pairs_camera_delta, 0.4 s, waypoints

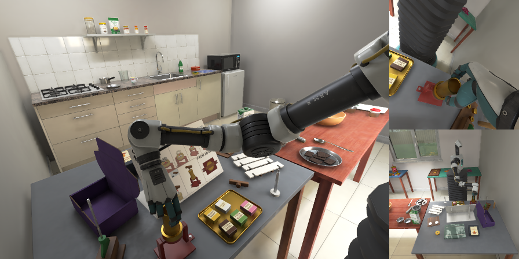R -72 232 533, 5 91 41, 49 34 -80, 52, tips 15 13 125, 23 80 126, 7 80 125, -9 40 66, -21 39 60. Base. Camera 594, -5 -91 -41

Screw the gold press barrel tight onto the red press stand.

position x=+0 y=+1 z=+1 rotation rx=+0.5 ry=+9.9 rz=+4.9 grip=-25 thumb thumb_x=+0 thumb_y=+8 thumb_z=+0 index index_x=+0 index_y=-9 index_z=+0 middle middle_x=+0 middle_y=-9 middle_z=+0 ring ring_x=+0 ring_y=+0 ring_z=+0 little little_x=+0 little_y=+0 little_z=+0 | base forward=+0 left=+0 turn_left=+0.0
